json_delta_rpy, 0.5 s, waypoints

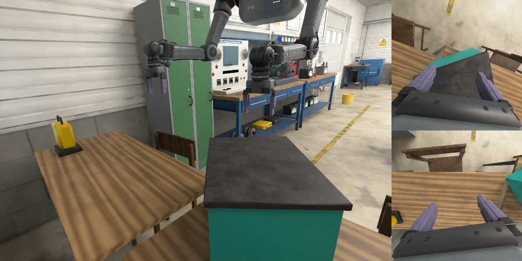R 537 -397 1127, 0 0 -100, 0 100 0, 94. L 488 130 1057, 0 0 -100, 0 100 0, 94. Base. Camera 1266 394 1247, -76 -57 -31, -59 81 -6

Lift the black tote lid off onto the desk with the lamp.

{"right": {"position": {"x": 0.3, "y": 0.9, "z": 0.0}, "rotation": {"roll": 0.2, "pitch": -0.1, "yaw": 0.0}}, "left": {"position": {"x": 0.6, "y": 0.9, "z": 0.2}, "rotation": {"roll": 0.2, "pitch": 0.0, "yaw": 0.0}}, "base": {"forward": -1.9, "left": -19.9, "turn_left": 2.5}}
